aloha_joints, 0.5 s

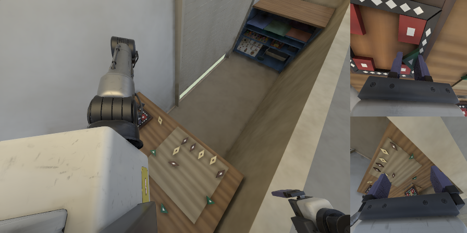R joints 84 29 -79 107 88 -99 78, 480 -80 1244, 0 0 -100, 0 -100 0, 94. L joints -15 86 -90 112 -32 -30 -25, -51 491 870, 1 0 -100, 60 -80 0, 30. Torso joints 538. Base. Camera 170 63 1668, 8 46 -88, 99 -16 0
[-0.257, 1.499, -1.571, 1.955, -0.553, -0.523, -0.433, 0.32, 1.471, 0.504, -1.383, 1.875, 1.528, -1.729, 1.360, 1.00, 0.538, 0.000, 0.000, 0.000]

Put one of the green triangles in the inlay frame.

[-0.271, 1.474, -1.559, 1.903, -0.653, -0.487, -0.339, 0.00, 1.471, 0.504, -1.383, 1.875, 1.528, -1.729, 1.360, 1.00, 0.538, 0.000, 0.000, 0.000]
